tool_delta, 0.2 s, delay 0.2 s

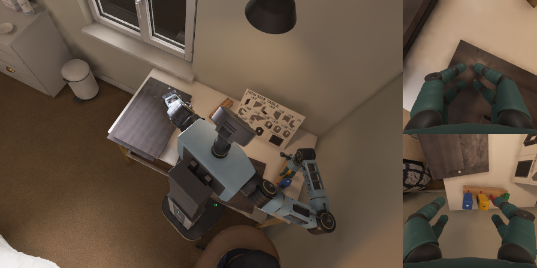R 583 1344 405, 0 100 0, 47 0 88, 85, tips 19 -50 131, 19 50 131, -19 50 131, -19 -51 131. L 80 1642 652, -3 91 41, 100 0 7, 12, tips 19 14 131, 19 -14 131, -19 -14 131, -19 14 131. Base. Camera 2448, 7 91 40, 100 -8 0

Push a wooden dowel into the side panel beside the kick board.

R500500500500500500499t500500500i500500500m500500500r500500500 L498500503500500500499t500500500i500499500m500500500r500500500 B500500500
